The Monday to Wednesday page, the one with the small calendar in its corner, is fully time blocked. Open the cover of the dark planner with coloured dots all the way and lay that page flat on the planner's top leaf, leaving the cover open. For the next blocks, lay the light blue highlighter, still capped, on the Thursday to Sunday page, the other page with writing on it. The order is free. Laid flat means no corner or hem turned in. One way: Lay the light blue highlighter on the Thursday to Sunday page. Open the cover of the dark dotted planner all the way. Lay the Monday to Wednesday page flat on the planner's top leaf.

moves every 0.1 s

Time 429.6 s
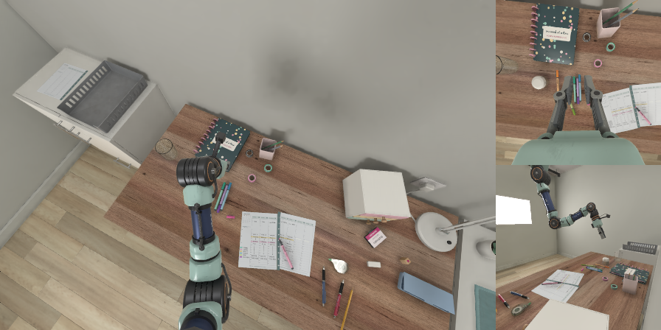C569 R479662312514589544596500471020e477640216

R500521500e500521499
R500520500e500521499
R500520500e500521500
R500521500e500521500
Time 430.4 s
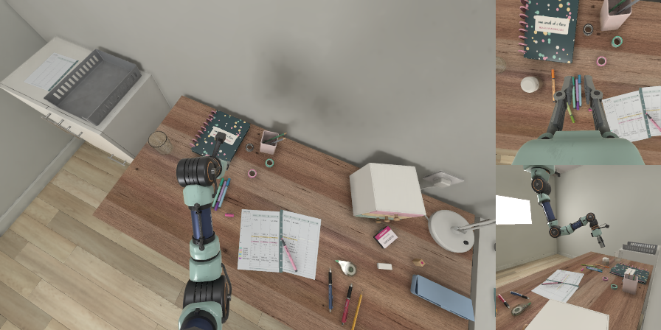C569 R479661312514589544596500471020e477639216

R500521500e500522500
R500521500e500521499
R500521500e500521499
R500519500e500520500
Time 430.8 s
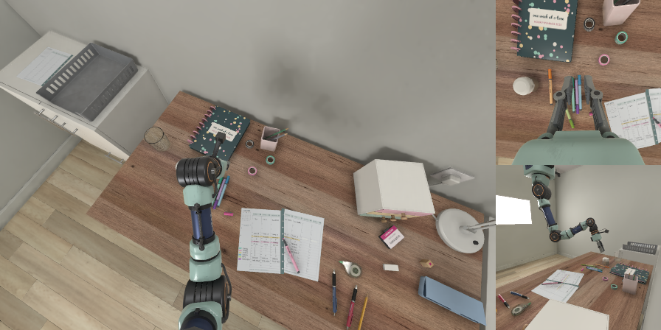C569 R479662312514589544596500471020e477639216

R500520500e500521500
R500521500e500521500
R500521500e500521499
R500520500e500521500
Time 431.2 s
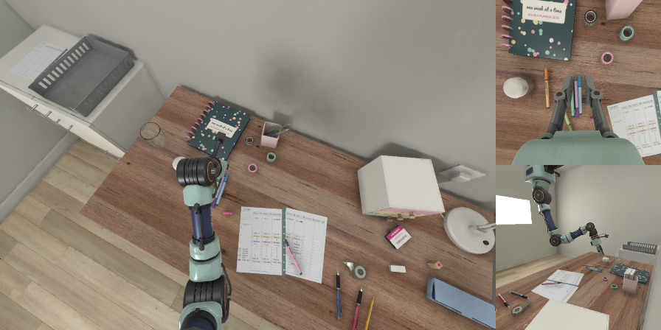C569 R479662312514589544596500471020e477639216

R500520500e500521500
R500521500e500521500
R500521500e500521500
R500521500e500521500
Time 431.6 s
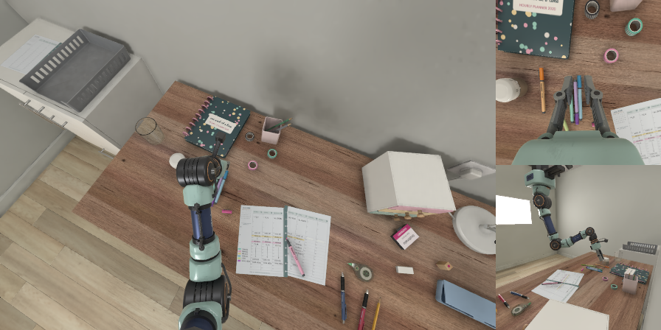C569 R479661312514589544596500471020e477640216

R500521500e500522500
R500519500e500522500
R500516500e500521502
R500511500e500516502
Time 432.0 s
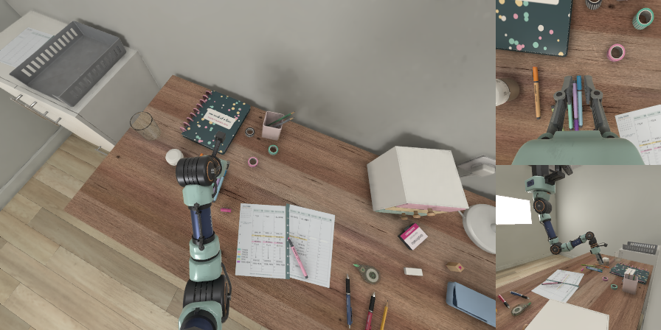C569 R479660312514589544596500471020e477639216

R500507501e500509501
R500504501
hold
hold
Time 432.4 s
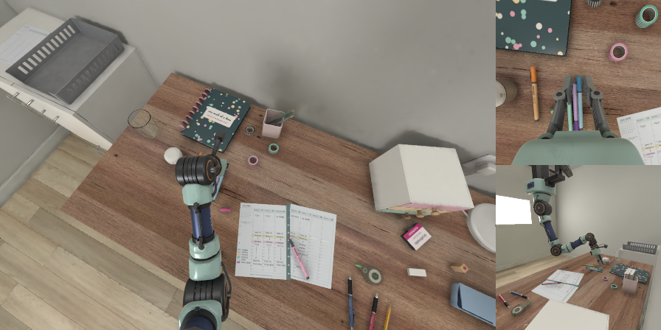C569 R479660313514589544596500471020e477638217

hold
R501508501
R502516503
R503522505501500500500
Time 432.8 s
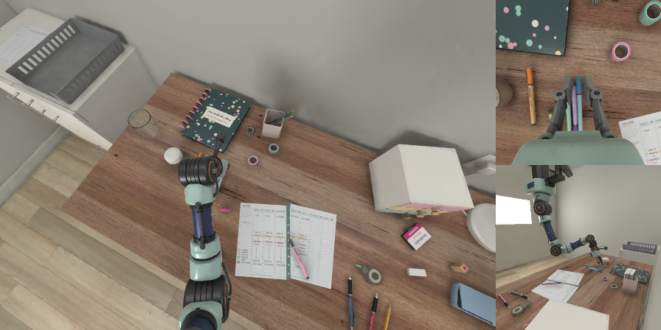C569 R479664313514589544596500471020e477639216

R503525506
R503523504
R501517501
R499512498
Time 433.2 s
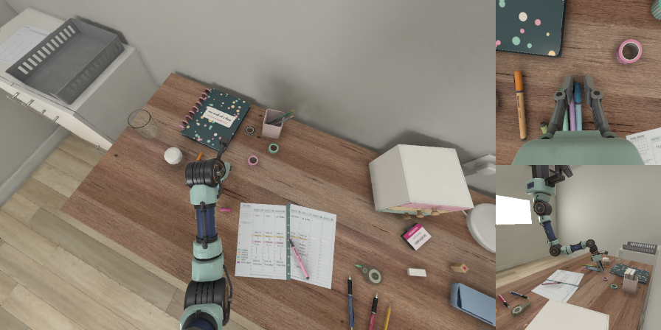C569 R480672315514588545596500471020e478639215

R499507496
R499504497
hold
hold
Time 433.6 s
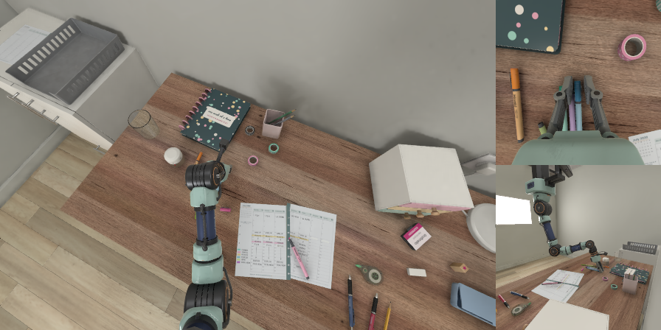C569 R480674314514588545596500471020e478639213

R500500500500499500488
hold
hold
hold
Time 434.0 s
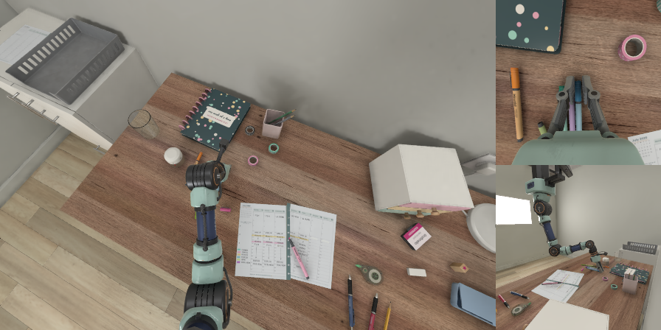C569 R480674314513588545596500472013e478640213

hold
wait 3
R500492500
R500482499
R502473497
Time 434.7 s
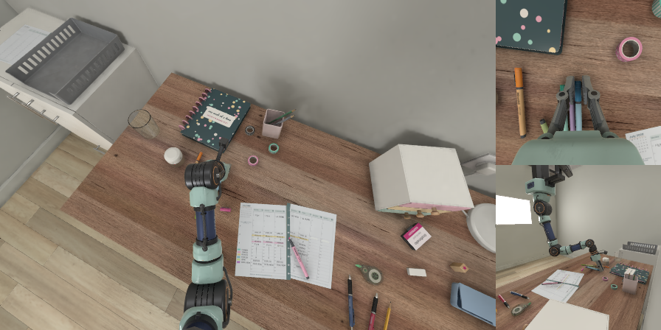C569 R480670314513588545596500472013e478639214

R507469494
R521475487
R535486479
R543496474
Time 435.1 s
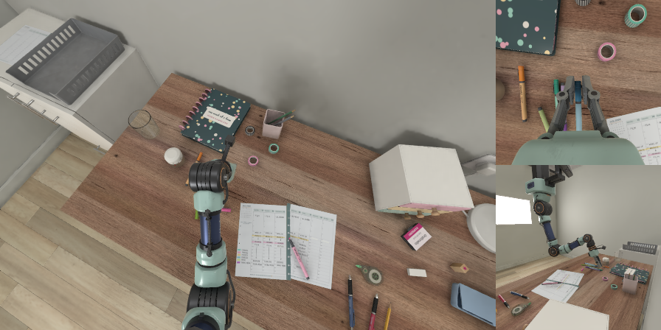C569 R488660309513588546596501472013e480640212

R547500472500501499500
R548501472
R548501472
R547501472
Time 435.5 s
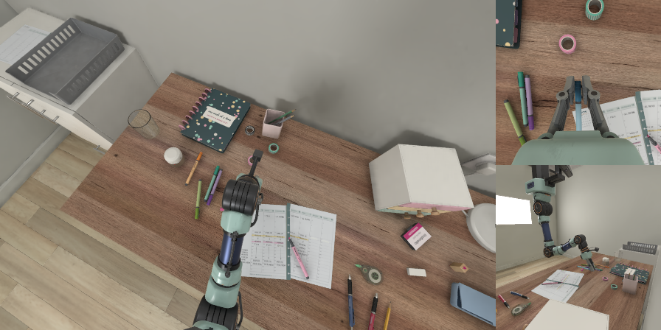C569 R507660297513588546596501471013e483642203

R548501472
R548501472499501499500
R548501472
R547501472
